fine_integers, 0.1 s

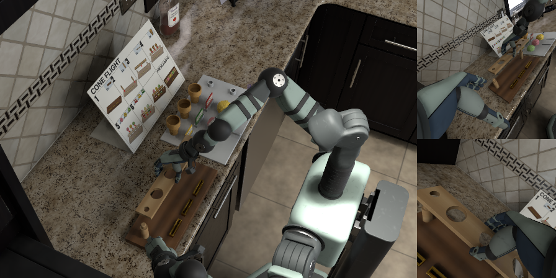R 536 67 156, -1 28 -96, 100 5 1, 51, tips 13 8 105, 18 71 105, 3 71 105, -11 71 102. L 382 332 258, -14 -39 -91, -94 33 0, 81, tips 13 10 103, 18 -89 104, 3 -90 105, -11 -90 102. Base. Camera 64 819 1506, 25 -56 -79, -90 -43 2
53579,6723,15587,-20202,-21182,-2925,5060,1306,811,10466,1772,7149,10535,317,7113,10539,-1080,7056,10237,38155,33193,25820,16049,-22640,3465,8060,1261,1030,10331,1775,-8901,10426,336,-8950,10525,-1056,-9013,10209,0,0,0

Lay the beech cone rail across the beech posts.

54035,8751,13703,-20199,-21187,-2997,3573,1345,3262,10059,1759,5782,10421,334,6338,10435,-1059,6687,10219,38166,33177,25819,16053,-22649,3455,8060,1259,1026,10332,1775,-8897,10428,336,-8946,10526,-1057,-9014,10208,3,3,1
